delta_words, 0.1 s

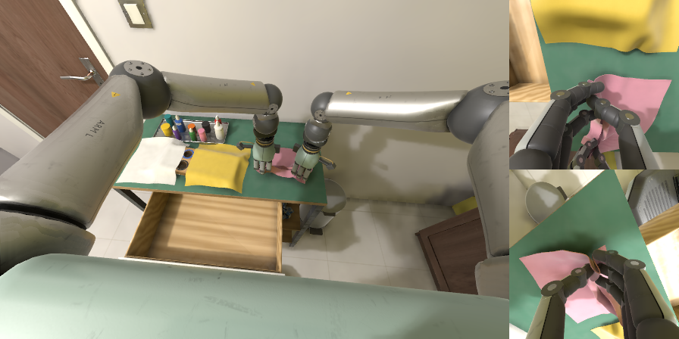R 187 634 410, 0 100 -1, -56 -1 -83, 1, tips 0 -8 143, 23 7 146, 0 10 146, -23 7 146. L 34 620 427, 1 100 -1, 16 1 99, 0, tips 0 -2 141, 23 5 141, 0 -16 149, -23 6 141. Base. Head 5 56. Camera 1490, 0 83 56, 100 0 0

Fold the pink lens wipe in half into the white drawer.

R right 3 up 11 near 2 ccw 5 close 1t500504499i500500500m500495499r500499500 L left 1 up 6 near 2 ccw 1t500486491i500500500m500523491r500500500 B500500500
